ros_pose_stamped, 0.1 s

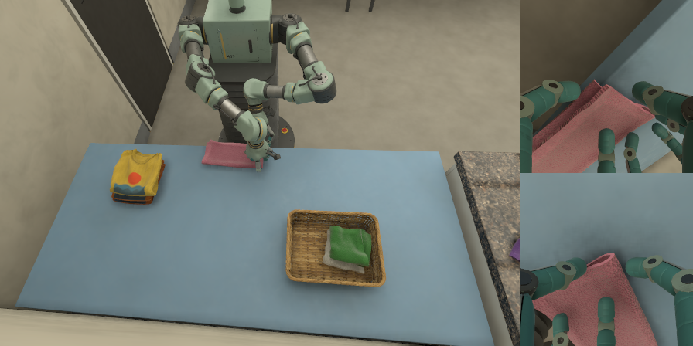R 551 108 838, -5 0 -100, 56 -83 -3, 44, tips 0 -30 147, 26 15 146, -26 15 146. L 447 105 827, 50 10 -86, 18 96 22, 57, tips 0 36 147, 32 -18 147, -32 -18 146. Base. Camera 1166 228 1835, -49 -10 -87, -8 99 -7
right_pose: {position: {x: 0.5508, y: 0.1084, z: 0.8378}, orientation: {x: -0.956, y: -0.291, z: 0.025, w: 0.008}}
right_gripper: {position: 0.0438}
right_thumb: {thumb_x: 0.0000, thumb_y: -0.0300, thumb_z: 0.1465}
right_index: {index_x: 0.0260, index_y: 0.0146, index_z: 0.1461}
right_middle: {middle_x: -0.0261, middle_y: 0.0149, middle_z: 0.1463}
left_pose: {position: {x: 0.4473, y: 0.1046, z: 0.8270}, orientation: {x: 0.117, y: 0.958, z: 0.083, w: 0.249}}
left_gripper: {position: 0.0571}
left_thumb: {thumb_x: 0.0000, thumb_y: 0.0363, thumb_z: 0.1468}
left_index: {index_x: 0.0317, index_y: -0.0182, index_z: 0.1466}
left_middle: {middle_x: -0.0319, middle_y: -0.0182, middle_z: 0.1464}
base: {forward: 0.0000, left: 0.0000, turn_left: 0.000}

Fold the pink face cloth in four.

right_pose: {position: {x: 0.5511, y: 0.1080, z: 0.8233}, orientation: {x: -0.956, y: -0.291, z: 0.025, w: 0.008}}
right_gripper: {position: 0.0444}
right_thumb: {thumb_x: 0.0000, thumb_y: -0.0302, thumb_z: 0.1466}
right_index: {index_x: 0.0259, index_y: 0.0153, index_z: 0.1460}
right_middle: {middle_x: -0.0265, middle_y: 0.0149, middle_z: 0.1462}
left_pose: {position: {x: 0.4488, y: 0.1032, z: 0.8116}, orientation: {x: 0.116, y: 0.958, z: 0.083, w: 0.249}}
left_gripper: {position: 0.0570}
left_thumb: {thumb_x: 0.0000, thumb_y: 0.0359, thumb_z: 0.1467}
left_index: {index_x: 0.0317, index_y: -0.0184, index_z: 0.1465}
left_middle: {middle_x: -0.0320, middle_y: -0.0183, middle_z: 0.1463}
base: {forward: 0.0002, left: 0.0000, turn_left: 0.000}
